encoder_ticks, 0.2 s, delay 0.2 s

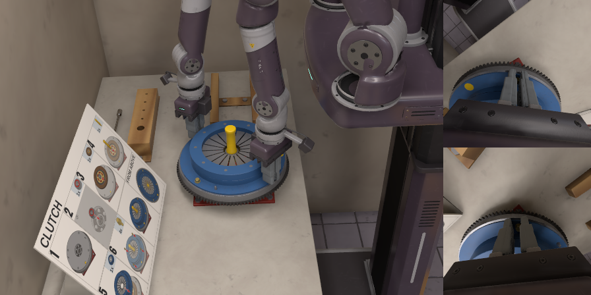R joints -18 49 37 80 -2 14 -130, 421 -70 86, 0 -1 -100, -50 -87 1, 16. L joints -25 19 79 92 -2 -10 -16, 238 106 84, 0 -1 -100, 67 74 -1, 9. Torso joints 863. Base. Camera 298 1097 1023, 4 -76 -65, -100 0 -6
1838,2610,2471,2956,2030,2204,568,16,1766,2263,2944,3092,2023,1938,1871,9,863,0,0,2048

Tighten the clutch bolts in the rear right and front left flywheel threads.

1836,2613,2466,2954,2029,2207,402,0,1768,2264,2943,3093,2008,1939,1882,0,863,0,0,2048
